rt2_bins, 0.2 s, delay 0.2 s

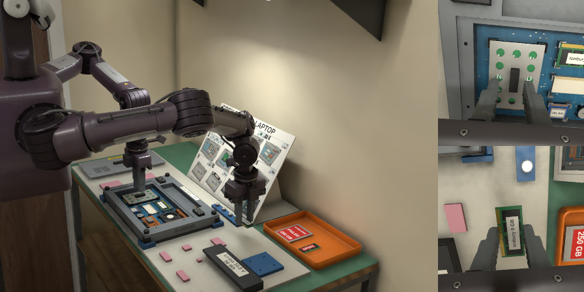R 586 -178 851, 1 0 -100, 100 10 1, 29. L 385 153 853, 0 0 -100, 8 -100 0, 29. Base. Camera -70 -1274 1564, 43 83 -36, 89 -46 1

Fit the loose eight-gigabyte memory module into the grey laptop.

0 121 136 128 128 130 99 254 132 165 127 128 128 128 189 128 128 128
